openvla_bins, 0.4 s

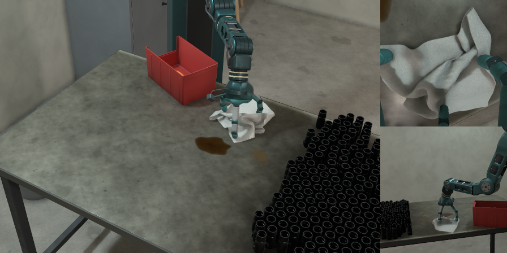R 165 -33 1690, 11 68 72, 24 -73 65, 129, tips 0 -87 146, 57 33 154, -57 33 154. Camera 1053, 2 -78 -63

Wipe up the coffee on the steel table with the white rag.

117 132 121 124 117 118 187 128 126 131 139 134 129 117 134 129
